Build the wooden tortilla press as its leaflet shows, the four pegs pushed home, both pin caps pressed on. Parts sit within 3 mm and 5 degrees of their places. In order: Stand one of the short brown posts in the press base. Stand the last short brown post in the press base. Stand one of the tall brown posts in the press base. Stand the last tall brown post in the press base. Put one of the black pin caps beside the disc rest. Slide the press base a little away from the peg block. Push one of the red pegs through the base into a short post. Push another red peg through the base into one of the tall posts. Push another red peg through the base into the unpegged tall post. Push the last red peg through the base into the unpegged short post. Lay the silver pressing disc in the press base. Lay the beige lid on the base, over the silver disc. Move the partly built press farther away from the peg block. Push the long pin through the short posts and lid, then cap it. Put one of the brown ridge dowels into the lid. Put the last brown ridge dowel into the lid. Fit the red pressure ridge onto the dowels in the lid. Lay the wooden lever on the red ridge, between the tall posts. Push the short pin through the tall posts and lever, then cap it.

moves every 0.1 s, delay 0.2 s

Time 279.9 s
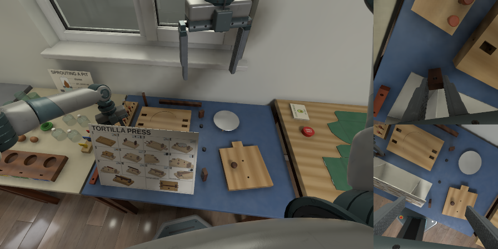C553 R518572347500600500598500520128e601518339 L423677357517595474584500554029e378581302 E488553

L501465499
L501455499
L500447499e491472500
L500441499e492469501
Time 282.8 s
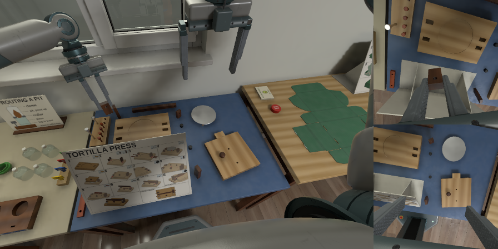C553 R518572347500600500598500520128e603518337 L423616357517595474584500554029e370550305 E488553

B512536422
B511535426
B510533430
B509530436
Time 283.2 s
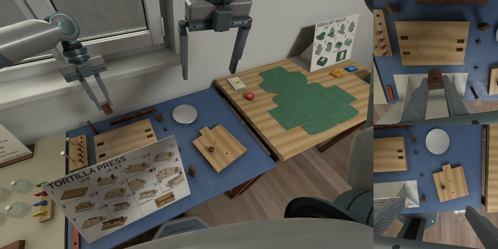C553 R518572347500600500598500520128e603518337 L423616357517595474584500554029e370549304 E488553

R501499498 B508526444
B507522453
B505517462
B503513472
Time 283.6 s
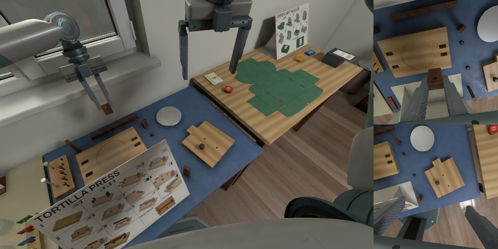C553 R518572347500600500598500520128e603518338 L424616357517595474584500554029e370549303 E488553

B502508484
hold
hold
hold
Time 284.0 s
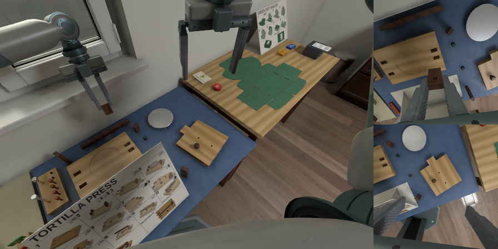C553 R518572347500600500598500520128e602518339 L424616357517595474584500553029e369549300 E488553

hold
E512502
E539506
E570510
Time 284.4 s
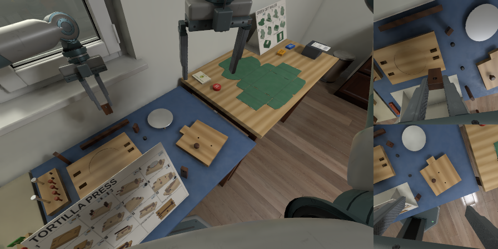C553 R518572347500600500598500520128e601518339 L424616357517595474585500553029e369549301 E488553

E591513
E592514
E571511
hold
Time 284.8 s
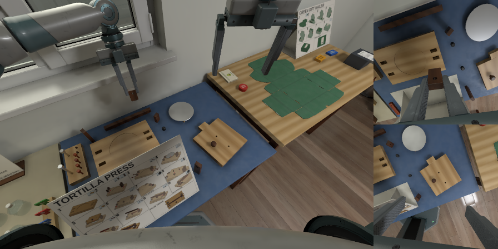C556 R550571338500600500600500491128e628517307 L462615375509595470596500527029e394549336 E505555

hold
hold
hold
hold
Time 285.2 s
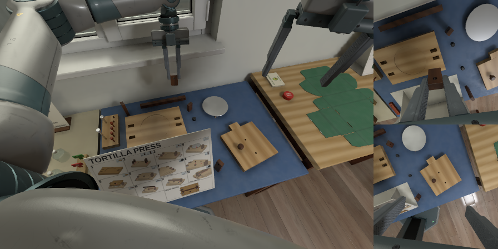C557 R570570328500600500596500473128e640517282 L490615380503595469600500509029e416548355 E516557

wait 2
L495504496
L489510492500499500500
L478520486500498500500
L470528481499497500500
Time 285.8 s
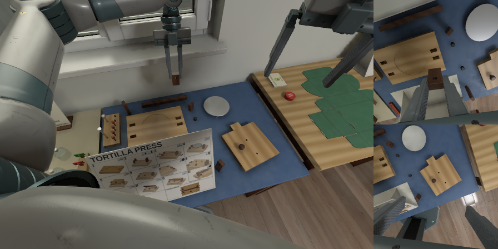C557 R570570327500600500596500472128e640517282 L490615379503595469600500508029e415549355 E516557

L462535476499497500500
L459538474499497500500
L458539472499497500500
L458539472500496500500e461515479
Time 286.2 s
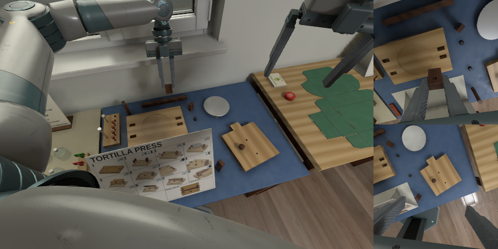C557 R570570327500600500596500472128e640517282 L479626373504595469599500512029e402555350 E516557

L458539471500496500500
L458538471500496500500
L458538471500497500500
L458538471500497500500
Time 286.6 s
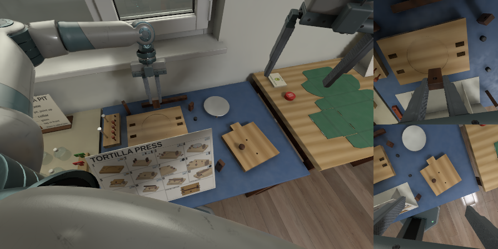C557 R570570327500600500596500472128e640517282 L464640363505595469599500516029e387560341 E516557

L458537471500497500500
L458536471500496500500
L460534472
L463531475501497500500
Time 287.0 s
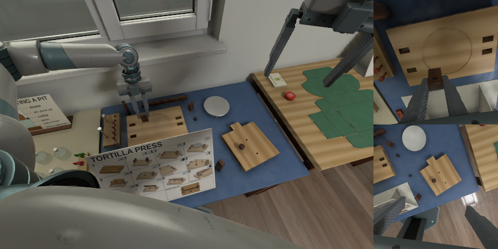C557 R570570327500600500596500472128e641517282 L449654354507595469598500520029e374565330 E516557

L472523480501498500500
L481516486
L490507492500499501500
hold
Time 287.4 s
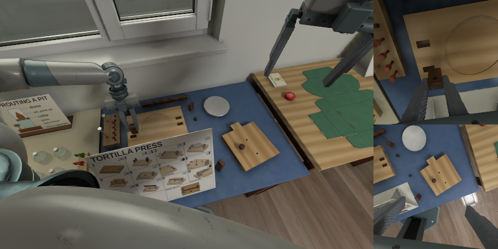C557 R570570328500600500596500472128e641517282 L437665346508595470597499524029e366567322 E516557

L500499499
L501499499
hold
hold
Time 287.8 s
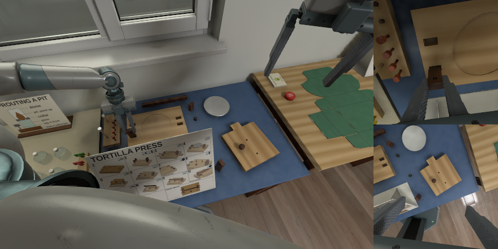C557 R570570328500600500596500472128e641517282 L435666344507595470597500524029e366567322 E516557

hold
hold
L501499499
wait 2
L501499499
L501500499
L501501500
L501502500
L501503499
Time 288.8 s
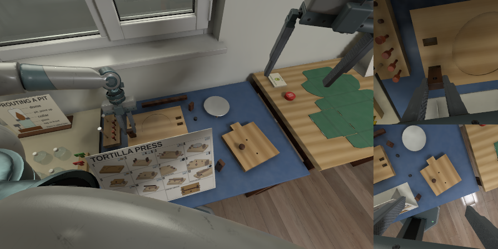C557 R570570328500600500596500472128e641517282 L436667344507595470597500524029e366567322 E516557

L501505499
L501505499
L501506499e503501503
L500505499e503501503
